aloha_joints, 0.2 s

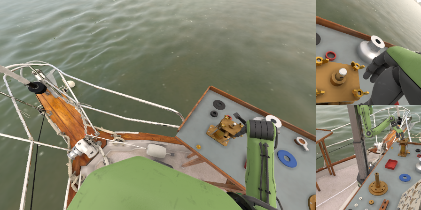R joints 4 29 123 -102 52, 449 -341 217, 1 -1 -100, 67 -74 1, 50, tips 15 9 125, 24 73 126, 6 75 126, -10 40 66. Torso joints 920. Base. Camera 116 24 772, 52 19 -83, 34 -94 0
[0.071, 0.508, 2.148, -1.786, 0.916, 0.52, 0.015, 0.009, 0.125, 0.024, 0.073, 0.126, 0.006, 0.075, 0.126, -0.010, 0.040, 0.066, 0.920, 0.000, 0.000, 0.000]

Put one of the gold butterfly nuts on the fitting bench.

[0.051, 0.497, 2.112, -1.734, 0.904, 0.40, 0.015, 0.020, 0.125, 0.024, 0.070, 0.126, 0.006, 0.070, 0.126, -0.010, 0.040, 0.066, 0.920, 0.000, 0.000, 0.000]
